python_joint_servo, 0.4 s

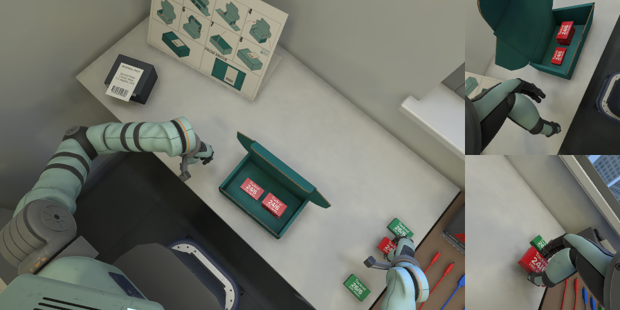R joints 35 47 -22 79 61 -67 35, 593 -349 41, 0 0 -100, 100 6 0, 33, tips 13 16 104, 17 62 105, 3 62 105. L joints 34 43 -24 125 106 -140 89, 380 198 127, -40 14 -91, -85 31 42, 54, tips 13 -6 105, 18 -73 106, 3 -73 105. Torso joints 255. Base. Camera 262 -49 1058, 21 19 -96, 69 -73 1
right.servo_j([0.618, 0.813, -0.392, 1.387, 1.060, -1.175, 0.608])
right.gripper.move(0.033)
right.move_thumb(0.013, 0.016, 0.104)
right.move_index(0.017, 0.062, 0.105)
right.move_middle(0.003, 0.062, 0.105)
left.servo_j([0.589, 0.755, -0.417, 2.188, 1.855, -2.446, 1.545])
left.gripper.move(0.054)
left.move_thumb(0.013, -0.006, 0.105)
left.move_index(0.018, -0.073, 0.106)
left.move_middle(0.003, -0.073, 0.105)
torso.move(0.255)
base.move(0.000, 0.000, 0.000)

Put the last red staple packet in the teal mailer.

right.servo_j([0.634, 0.845, -0.377, 1.438, 1.105, -1.247, 0.650])
right.gripper.move(0.018)
right.move_thumb(0.014, 0.029, 0.101)
right.move_index(0.017, 0.053, 0.103)
right.move_middle(0.003, 0.057, 0.103)
left.move_index(0.018, -0.072, 0.106)
left.move_middle(0.003, -0.072, 0.105)
